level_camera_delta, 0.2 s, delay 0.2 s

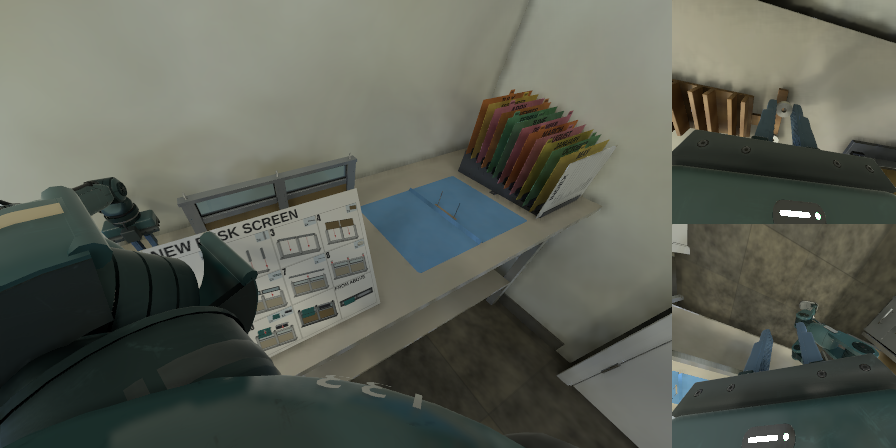R 442 280 -140, 0 100 0, -42 0 -91, 34. L -548 537 482, 0 100 1, 89 -1 46, 21. Base. Head 41 42. Camera 570, 0 67 74, 100 0 0

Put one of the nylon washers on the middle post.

R500500500 L555422514500500500492 B500500500
